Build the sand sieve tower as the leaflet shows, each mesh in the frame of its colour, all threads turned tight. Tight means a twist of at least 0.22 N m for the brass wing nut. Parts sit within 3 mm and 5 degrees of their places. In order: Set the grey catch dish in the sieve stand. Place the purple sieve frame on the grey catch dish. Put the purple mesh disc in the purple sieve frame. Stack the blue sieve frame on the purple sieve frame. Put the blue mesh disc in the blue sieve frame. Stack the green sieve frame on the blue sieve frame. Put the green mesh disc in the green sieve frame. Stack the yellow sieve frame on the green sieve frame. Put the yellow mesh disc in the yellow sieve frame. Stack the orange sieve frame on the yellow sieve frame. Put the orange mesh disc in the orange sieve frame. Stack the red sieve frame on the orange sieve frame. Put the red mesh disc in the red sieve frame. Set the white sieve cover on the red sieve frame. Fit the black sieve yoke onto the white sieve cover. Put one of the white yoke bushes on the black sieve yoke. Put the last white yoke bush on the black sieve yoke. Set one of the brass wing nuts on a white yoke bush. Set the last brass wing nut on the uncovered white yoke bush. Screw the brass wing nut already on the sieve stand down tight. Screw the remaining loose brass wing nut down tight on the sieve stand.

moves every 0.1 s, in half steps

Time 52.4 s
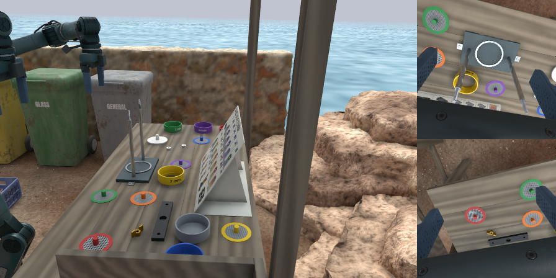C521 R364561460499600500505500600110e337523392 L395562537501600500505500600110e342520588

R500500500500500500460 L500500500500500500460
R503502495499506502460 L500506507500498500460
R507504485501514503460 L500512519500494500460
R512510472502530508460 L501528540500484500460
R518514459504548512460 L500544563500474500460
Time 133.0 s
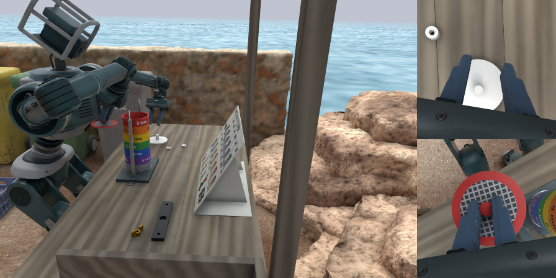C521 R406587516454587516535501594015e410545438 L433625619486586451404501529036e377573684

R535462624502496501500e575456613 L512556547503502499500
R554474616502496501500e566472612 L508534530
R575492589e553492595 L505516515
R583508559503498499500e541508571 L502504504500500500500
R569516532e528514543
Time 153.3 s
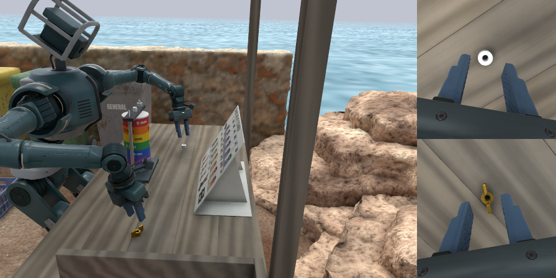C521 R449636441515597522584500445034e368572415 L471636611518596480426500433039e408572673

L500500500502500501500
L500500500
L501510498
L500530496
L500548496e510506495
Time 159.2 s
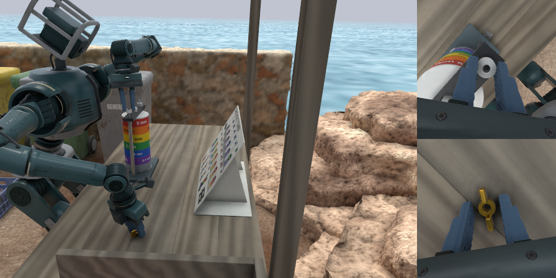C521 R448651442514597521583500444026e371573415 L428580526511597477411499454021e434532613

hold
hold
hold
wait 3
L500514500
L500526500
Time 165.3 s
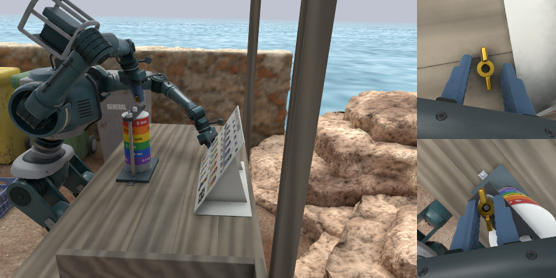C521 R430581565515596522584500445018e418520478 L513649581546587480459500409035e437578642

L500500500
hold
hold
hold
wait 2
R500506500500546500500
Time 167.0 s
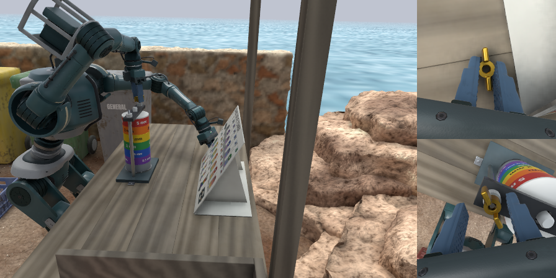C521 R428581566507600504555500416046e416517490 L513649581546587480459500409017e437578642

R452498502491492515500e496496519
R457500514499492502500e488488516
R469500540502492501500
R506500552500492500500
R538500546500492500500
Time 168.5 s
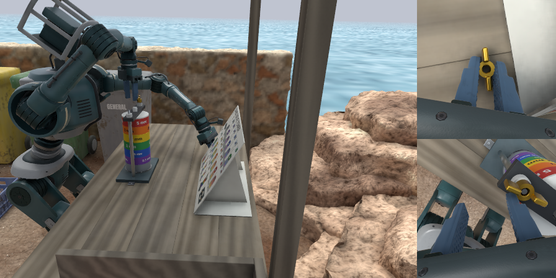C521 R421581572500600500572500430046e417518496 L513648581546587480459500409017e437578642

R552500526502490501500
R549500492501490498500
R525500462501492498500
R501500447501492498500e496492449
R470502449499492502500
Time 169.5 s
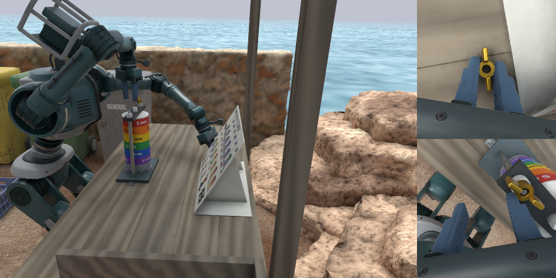C521 R420581571500600500581500442046e418519495 L513648581546587480459500409017e437578642

R546500532502492501500
R549502497500492500500
R531500465501492498500
R509500450501492498500
R477500444498490499500
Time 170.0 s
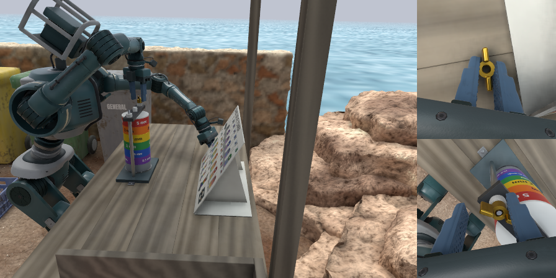C521 R427582567500600501586500448046e421522493 L513649581546587479459500409017e437578642

R456500460500492500500 L498500499500500500500
R452500494499492502500
R457500525499492502500
R482500550499492502500e496494549
R513500559502492501500
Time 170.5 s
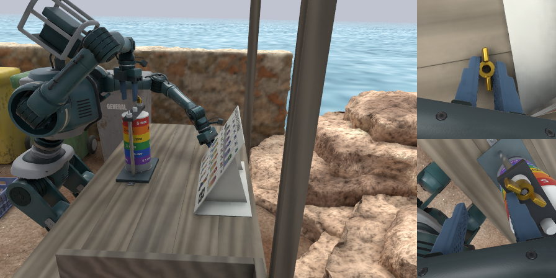C521 R419582569500600500589500454046e419520493 L513648581546587479458500409017e437578642

R541500541500490500500 L502502501
R548500506500490500500
R535500469501492498500
R522502452501494498500
R506502459500496500500
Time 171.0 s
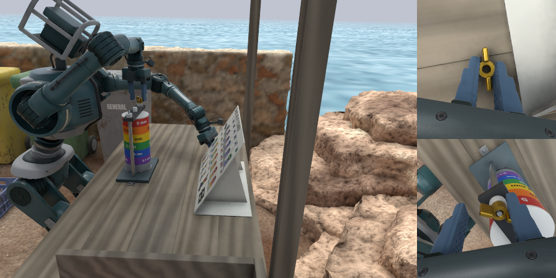C521 R427582567500600501592500461046e422523493 L513649581546587479459500409017e437578643

R498500480500498500500
R499500497
hold
R501500498500500500480
R507504497
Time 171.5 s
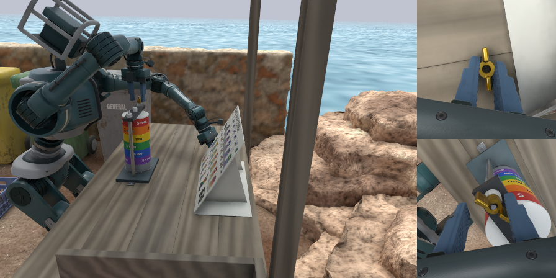C521 R428582565500600500592500462038e422523490 L513649581546587479458500409017e437578642

R513506494500500500460
R512506496500500500467
hold
hold
R500502500500508500500
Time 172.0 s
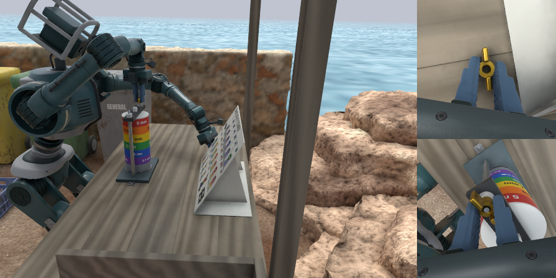C521 R429583565500600501592500461017e423524490 L513649581546587479458500409017e437578642

R500502500500540500500
R500502500499574502500
R500502500499590502500e472468509
R500502500500594500500
R500502500500594500500
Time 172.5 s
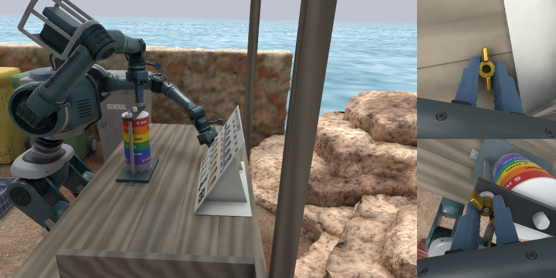C521 R429583565500600500547500412017e418518491 L513649581546587479459500409017e437578642

R500502500500590500500
R500502500500558500500
R500502500500524500500
hold
hold
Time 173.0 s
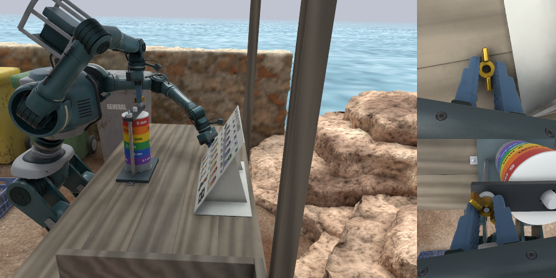C521 R429583565500600501516500401018e414515492 L513649581546587479459500409017e437578642

R500502500500504500520 L500486500
L499466502
L495430504500504500500
R500496500 L486402508500508500500
R500482500 L469384516498512499500
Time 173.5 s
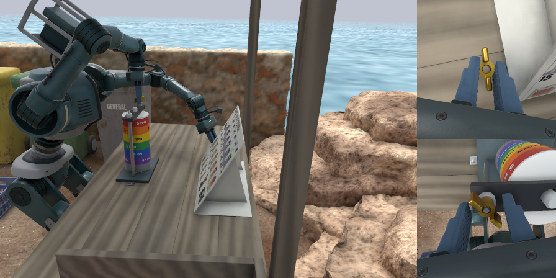C521 R429582565500600500514500401038e414515492 L511633583545587478455500411017e435572646

R501466498500502500500 L450380521499512502500
R506448490500518500500 L437380520499514502500e457446551
R515440474500534500500 L429382513500514500500e456448546
R532462442499546502500 L421388504500516500500e454452542
R548498412499548502496 L415392491499518502500
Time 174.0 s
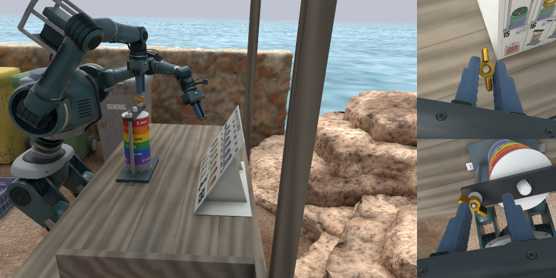C521 R434572556500600500489500401037e409511487 L492602586542586472444500417017e424559659

R555540397500530500500 L409400473501522503500
R553566396500508500500e509526419 L405408457501526503500
R550582402500490500500e515536425 L403422440500528500500
R547590407500480500500e517544429 L402434427499528502500
R543596409500476500500 L403444414499530502500
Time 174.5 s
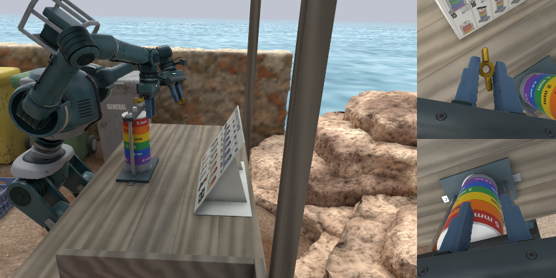C521 R446588533499600501487501401034e412519467 L470583574535586464428500430017e419550661

R542598411498474499500 L403452405499532502500
R539598412499476497500 L404462400500532500500
R537600410501478498500 L405470398500532500500
R536600412500480500500 L406476397499534502500e530460431
R535600414498484499500e507572446 L407480398499536502500e526462425
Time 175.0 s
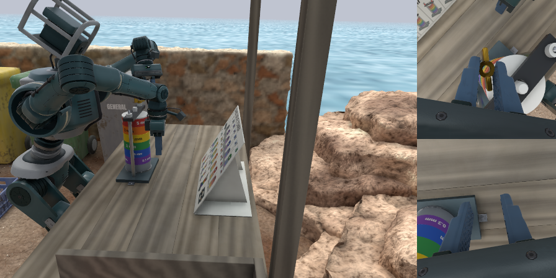C521 R457617507499600500510500400034e415535451 L442573546521587455410500457017e426540646

R532592419499488497500e503582444 L412486405497534501500e524468426
R525584427e498578450 L418492416497532501500
R519562446500496500500 L437498441499526502500
R512538468 L460500469500518500500
R505516487 L481500489
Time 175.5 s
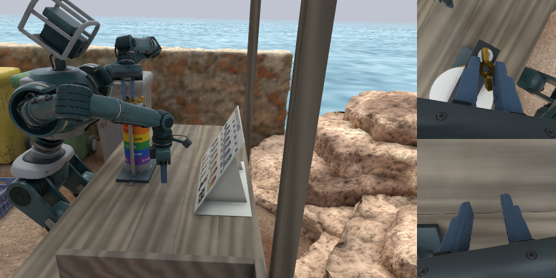C521 R462634492499600500515501401034e416551441 L426572530511587451402500478017e431534631

hold
hold
hold
L504504493
L507510485
L511514478
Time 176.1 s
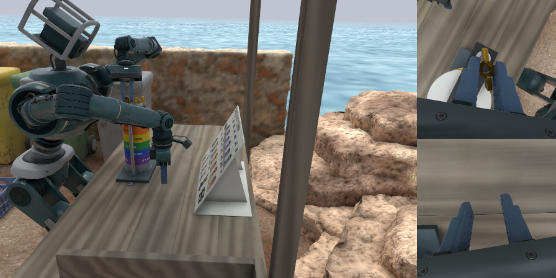C521 R462634492500600500515500401034e415551440 L426573528511587451402500479017e432534629

L511516478
L507518485
L503518495
L500516500
L500516500
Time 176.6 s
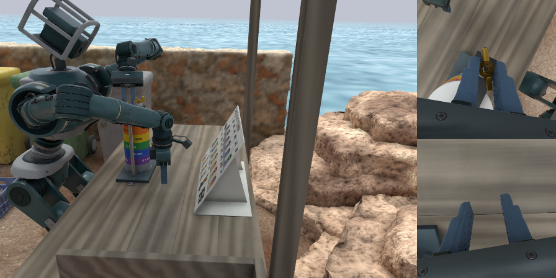C521 R462634492500600500515500401034e415551440 L428577525511587451402500479017e434536626

L500518500
L502518501500500500500
hold
L502504501
hold
hold
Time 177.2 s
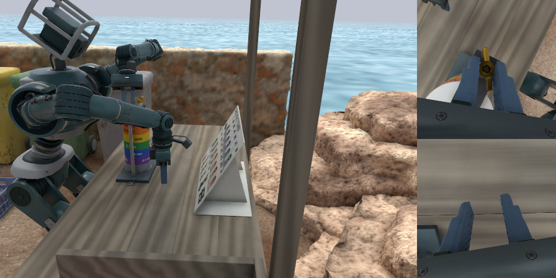C521 R462634492500600500515500401034e415551440 L428580525511587451402500479017e434537626

L500502500500542500500
L498502499497582501529e542592497
R503500499 L498502499497572501500
L500502500497532501500
hold
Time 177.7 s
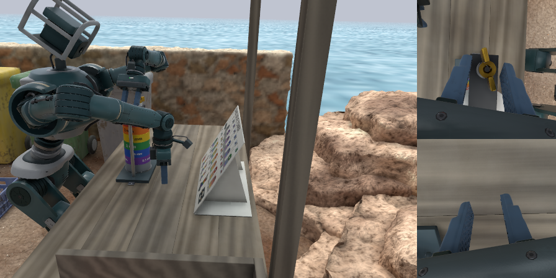C521 R463634492500600500515500401034e415551441 L427580525490586451402500520035e440549625

hold
hold
L500498500503500499500
L497502501524486498500
L496504500552470494500
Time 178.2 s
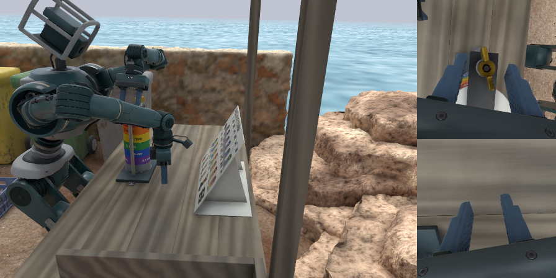C521 R463634492500600500515500401034e415551440 L427580526493591460401499514046e439547623

L491504499569460495500
L488502500571458498500
L485502486549468499500
L480500463522482499500
L468500467504490500500
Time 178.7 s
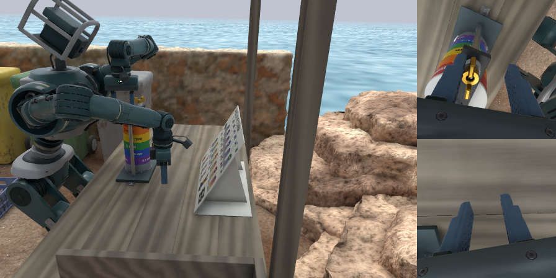C521 R463634492500600500515500401034e416551441 L423580521500600500401500486047e433531596

L453500488499492502500
L456500523497494501500
L470500550499494502500
L502500559499492502500
L532500540499490502500
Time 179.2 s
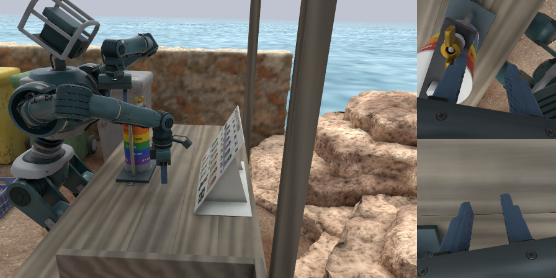C521 R462634492500600500515500401034e415551440 L418581529500600499402500479046e432529601

L547500507500490500500
L548500475501492498500
L528500449501492498500
L504502439500492500500
L476500455498492499500
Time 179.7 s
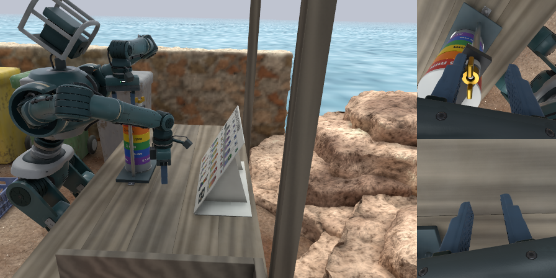C521 R463634492500600500515500401034e416551441 L424581520500600500404500471047e432530596

L456500480497494501500
L453500516499494502500
L462500547500492500500
L493500559500490500500
L526500546500492500500
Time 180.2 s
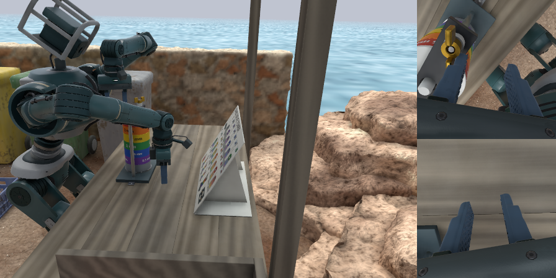C521 R462634492500600500515500401034e415551440 L417581527500600499406500465046e431528600

L546502513502492501500
L550502483502492501500
L535500453500492500500
L513502440500492500500
L482500452498492499500
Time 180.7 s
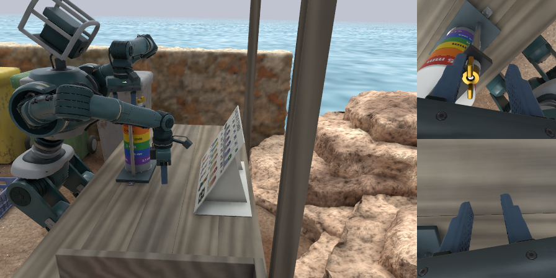C521 R463634492500600500515500401034e416551441 L425581520499600500409499458047e432530596

L460500474498492499500
L451498508500492500500
L457500540500492500500e492480537
L484500558500492500500
L517500550500492500500
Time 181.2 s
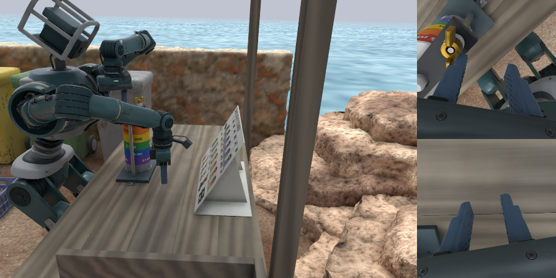C521 R462634492500600500515500401034e415551440 L417581525500600499412500452046e430526599

L543500519502490501500
L553502490502490501500
L543500460500492500500
L522502443500494500500
L489500452500492500500
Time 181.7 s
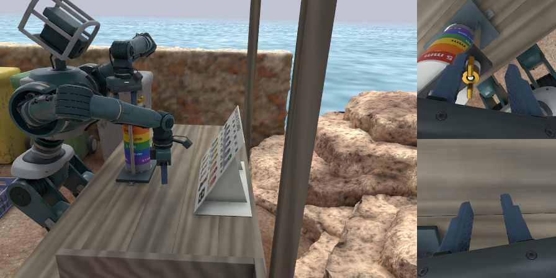C521 R463634492500600500515500401034e415551441 L426581520499600500417500445047e431528596

L463500468498492499500
L451498501498492499500
L452500534500492500500
L477500554501492503500
L511500551499492502500
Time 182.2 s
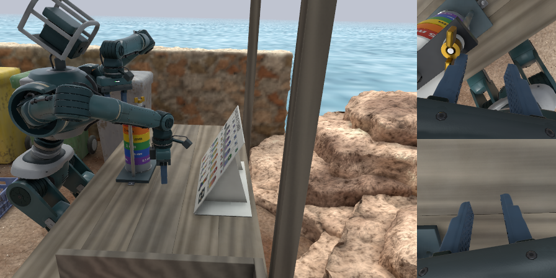C521 R462634492500600500515500401034e415551440 L417581524499600499420499439045e429526597

L538500525500490500500
L552500499501492498500
L542500485501494498500
hold
hold
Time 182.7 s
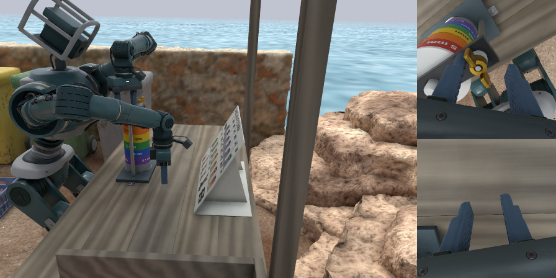C521 R462634492500600500515500401034e415551440 L426581525500600500424499435046e431527600

L502500501
L502500501500500500480
L507504504
L511506509500500500460
L509506508500502500463
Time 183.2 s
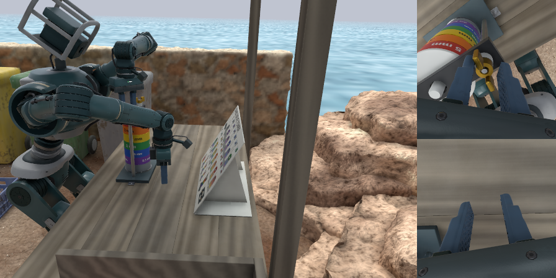C521 R462634492500600500515500401034e415551440 L427582526500600499424500435024e431528601

hold
hold
L500502500500502500500
L500500500500530500500
L500500500500566500500
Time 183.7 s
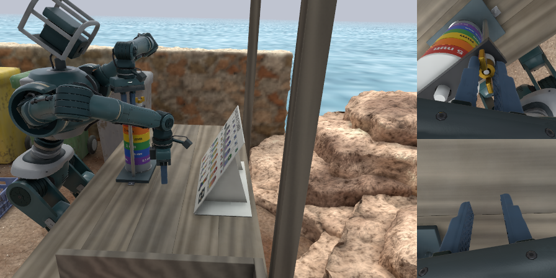C521 R462634492500600500515500401034e415551440 L427582526500600500415500447017e432529601

L500500500498590499500e517524499
L500500500498596499500
L500500500497594501500
L500500500497592501500
L500500500500566500500
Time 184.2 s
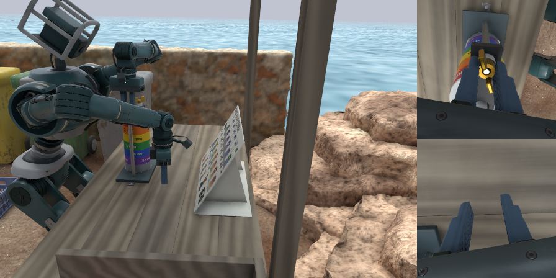C521 R462634492500600500515500401034e416551441 L427582526500600499403500525018e436536600

L500500500500530500500
hold
hold
L500500500499504502520
hold
hold
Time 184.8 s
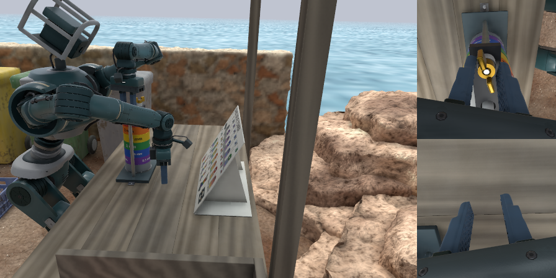C521 R462634492500600500515500401034e416551441 L427582526499600500405500532030e437537600

hold
hold
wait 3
L500496500
L500486500
L500468500
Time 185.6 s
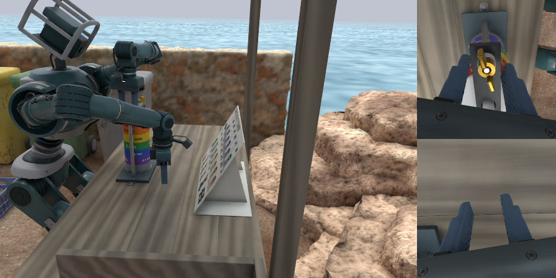C521 R462634492500600500515500401034e416551441 L427581526499600499405499532038e437537600

L500444500
L502422501
L502402501e465448493
L502396501501500498523e451434492
L500402500e448436490
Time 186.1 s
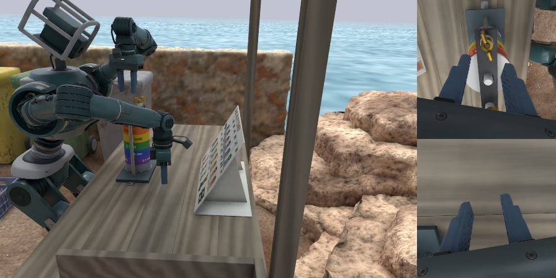C521 R462634492500600500515500401034e415551441 L428560526500600500405500532039e429526599

L500422500500500500500e454446491
L500448500e465462493
L501470498e479478497
L501488498e490492497
hold
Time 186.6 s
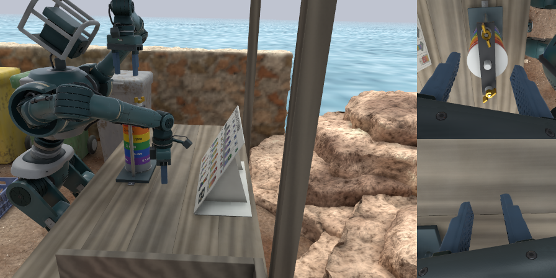C521 R462634492500600500515500401034e415551440 L427547526500600500405500532061e422517597

hold
hold
hold
hold
hold
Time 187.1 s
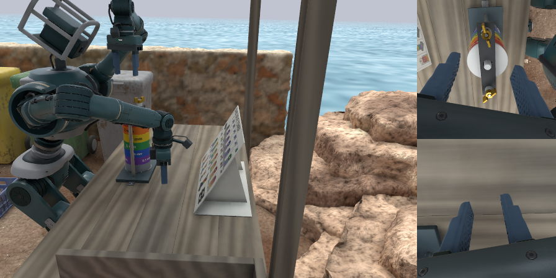C521 R462634492500600500515500401034e415551440 L427547526500600500405500532061e421517597

hold
hold
hold
hold
hold
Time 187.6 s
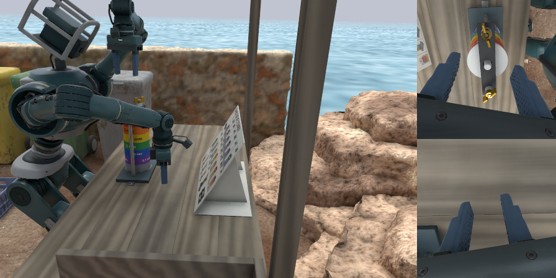C521 R462634492500600500515500401034e415551440 L427547526500600500405500532061e422517597

done
